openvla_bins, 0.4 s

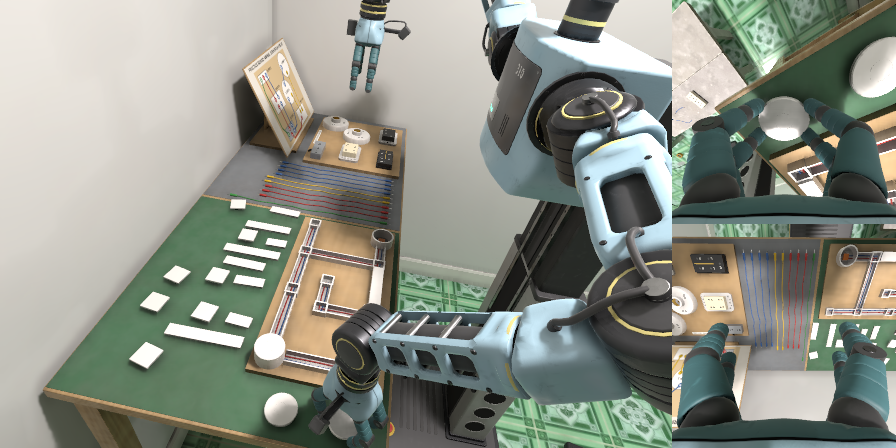R 68 -363 956, -10 78 62, -15 60 -79, 112, tips 19 -66 131, 19 66 131, -19 66 131, -19 -66 131. L 16 317 626, -10 78 61, -76 -46 45, 39, tips 19 27 130, 19 -28 131, -19 -28 131, -19 27 130. Base. Camera 658, 10 -78 -62

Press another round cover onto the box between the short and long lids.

128 128 128 128 128 128 255 128 128 128 128 128 128 128 128 128 128 128 128 140 88 130 127 137 136 55 128 128 128 128 128 128 128 128 128 128 128 128 128 128 128
